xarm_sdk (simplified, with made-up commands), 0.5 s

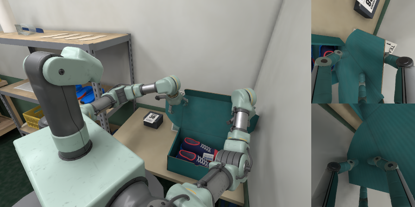R 782 -174 299, 65 -1 -76, 60 63 50, 37, tips 0 -22 147, 21 9 147, -30 19 147. L 651 170 301, 56 21 -80, 25 88 41, 75, tips 0 46 147, 40 -23 147, -37 -25 146. Base. Camera -43 -304 800, 63 59 -51, 68 -74 -1
right.set_servo_cartesian([782.1, -173.9, 298.6, 147.0, 24.6, 121.7])
right.set_gripper_position(220)
right.move_thumb(0.0, -21.6, 146.7)
right.move_index(21.0, 8.6, 146.8)
right.move_middle(-29.6, 18.5, 147.0)
left.set_servo_cartesian([651.0, 170.0, 301.2, 153.1, 25.9, 151.3])
left.set_gripper_position(449)
left.move_thumb(0.0, 46.0, 146.8)
left.move_index(39.6, -22.9, 146.6)
left.move_middle(-36.8, -25.4, 146.4)
base.move(0.0, 0.0, 0.0)

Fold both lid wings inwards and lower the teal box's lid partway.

right.set_servo_cartesian([760.4, -185.1, 300.9, 140.1, 16.6, 101.8])
right.set_gripper_position(0)
right.move_thumb(0.0, 3.7, 133.6)
right.move_index(-8.7, -5.4, 127.8)
right.move_middle(4.3, -2.4, 128.7)
left.set_servo_cartesian([629.2, 156.1, 307.1, 164.5, 33.7, 174.3])
left.set_gripper_position(452)
left.move_thumb(0.0, 45.5, 146.7)
left.move_index(39.1, -22.5, 147.3)
left.move_middle(-40.3, -22.0, 146.4)
base.move(-0.2, 0.2, 0.0)
